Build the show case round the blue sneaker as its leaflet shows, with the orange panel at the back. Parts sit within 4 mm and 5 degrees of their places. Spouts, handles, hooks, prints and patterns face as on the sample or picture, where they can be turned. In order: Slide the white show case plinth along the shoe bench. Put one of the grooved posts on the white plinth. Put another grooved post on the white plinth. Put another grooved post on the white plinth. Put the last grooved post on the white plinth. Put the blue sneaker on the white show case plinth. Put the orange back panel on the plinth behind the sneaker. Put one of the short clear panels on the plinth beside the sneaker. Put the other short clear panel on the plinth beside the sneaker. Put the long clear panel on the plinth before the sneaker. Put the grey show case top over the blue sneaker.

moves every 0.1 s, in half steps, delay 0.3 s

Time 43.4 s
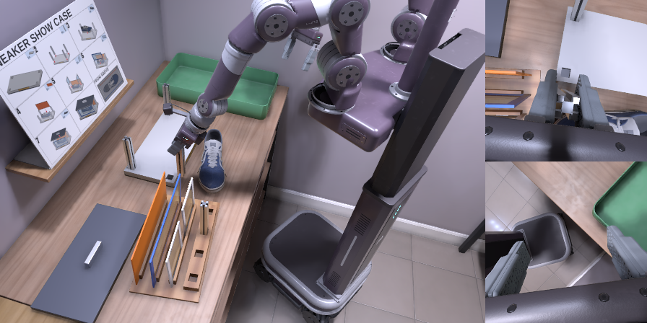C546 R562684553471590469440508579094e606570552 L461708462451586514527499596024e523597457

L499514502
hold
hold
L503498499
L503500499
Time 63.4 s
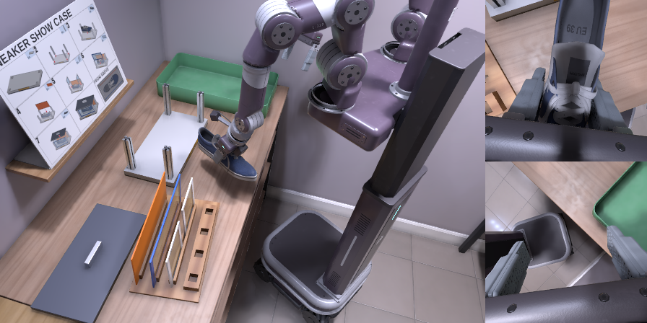C546 R562684553471590469440508579094e606570552 L501720468471592528568499574050e528599454

L488468471499464497500
L490468472499464497500
L487470473498464499500
L487470473499464497500
L487470473499464497500
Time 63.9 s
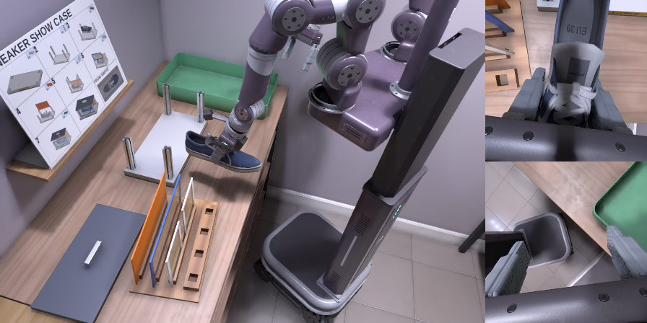C546 R562684553471590469440508579094e606570552 L497712461466593515539499592050e533591455

L487474473498464499500
L485474472500462500500
L485474472500464500500
L486478470500464500500
L485480472499464502500
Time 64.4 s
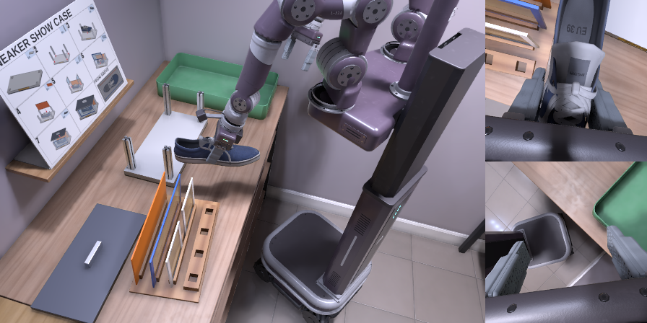C546 R562684553471590469440508579094e606570552 L492705453465594502504499600050e537586456

L485480472499464502500e534514508
Re496498503 L485480472499462502500e521512507
L485482472499464502500e507508504
L483484471498464504500e499506502
L483488471498462504500
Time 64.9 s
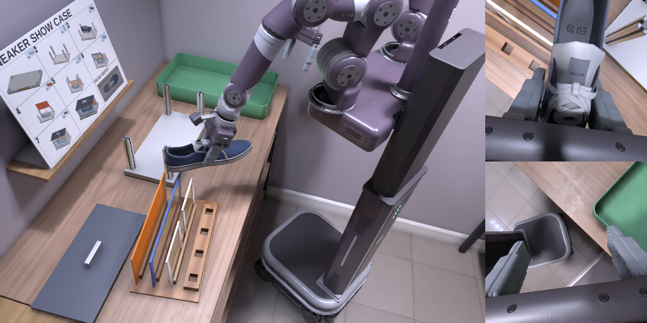C546 R562684552471590469440508579094e606570552 L488700446466594490470499595050e544586457

L483486471497462501500e487506500
L485486472497464501500e480502499
L484488474498464504500e479502498
L486492475498464504500e476504499
L484490474496464503500e470502498
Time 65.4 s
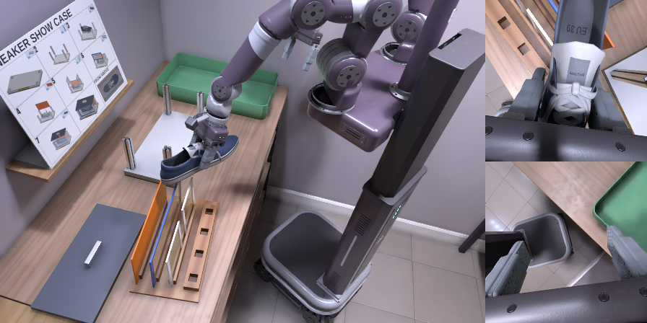C546 R562684552471590469440508579094e606570552 L483697438471593477438500579050e543588458

L484490474496464503500e468504497
L486490475496464503500e472508497
L486492475497464501500e475510496
L486490475497464501500e473512495
L487490477496464503500
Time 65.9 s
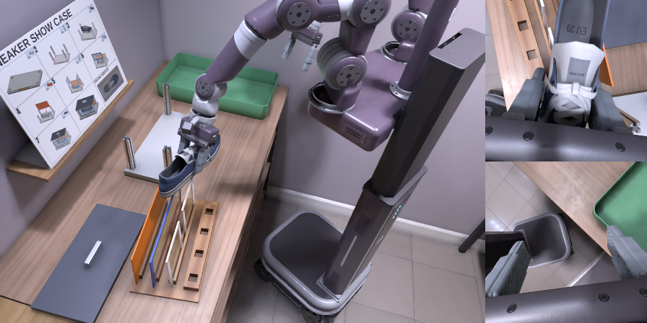C546 R562684552471590469440508579094e605569553 L478695430479591465415500553050e536589457

L487490477496464503500
L487488477497464501500
L487490477499464502500
L487490477497464501500
L487490477497464501500
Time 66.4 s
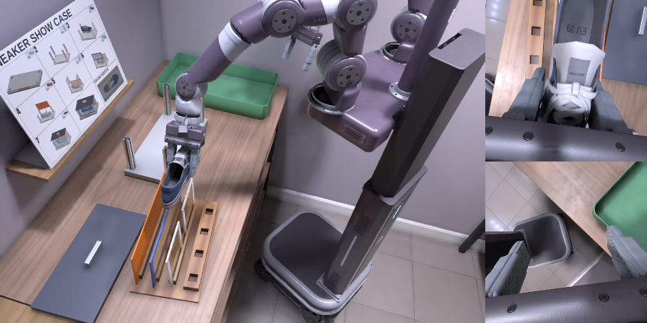C546 R562684552471590469440508579094e606570553 L473694424492590457402501520050e528593456

L489490478499464502500
L490492481500466500500
L492492485500474500500
L496494491499484502500
hold
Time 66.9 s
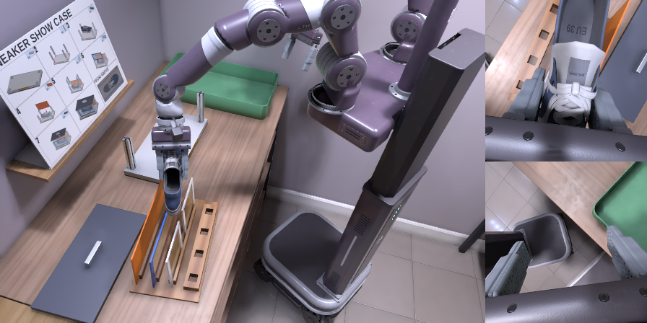C546 R562684553471590469440508579094e606570553 L469692417507589456401500486050e520597453

hold
hold
L503496499
B500500499
B499500490
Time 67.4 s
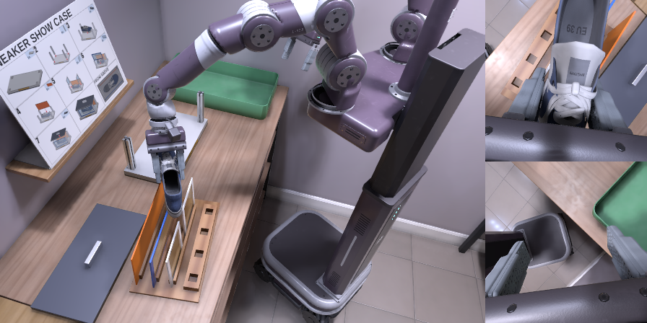C546 R562684553471590469440508579094e606570553 L467692416511589456403500476050e517600452

B499499473
B498497455
B497496443
B497497440
B497497443
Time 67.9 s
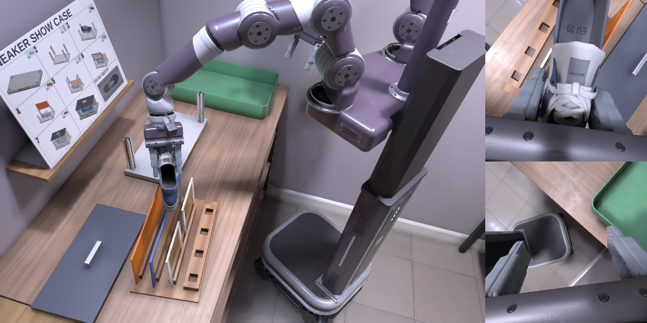C546 R566684555469590470444508582094e608570553 L464692423509589456402500481050e516600455

B497497453
B498498469
B500500486
B501502486
B503503473
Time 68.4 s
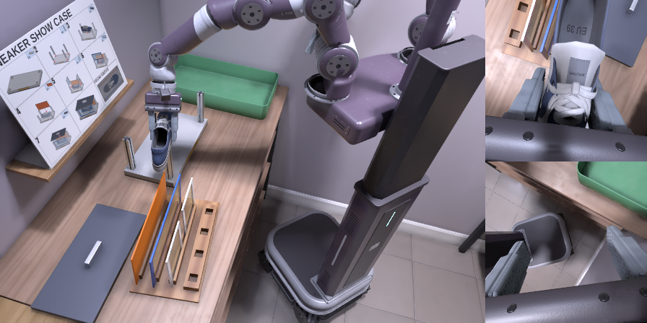C546 R584684564464590477461508592094e625570553 L458691456500589455400500501050e515600477

B505504456
B506505445
B506506439
B505506443
B504505454
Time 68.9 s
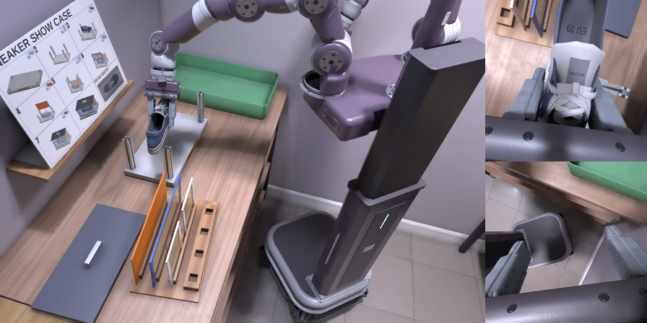C546 R591684568461590481472508596094e630570553 L453692474495589455401500512050e513600488

B503503470
B501501488
hold
hold
hold
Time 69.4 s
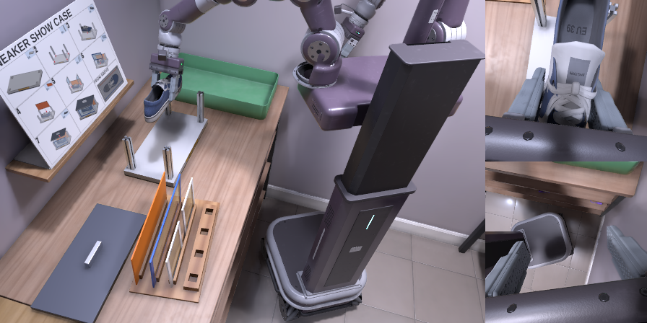C546 R602684573459590488488508599094e639570551 L451692503487589456404500528050e512600509

hold
L502498501
L503504499
L505514496
L505530496
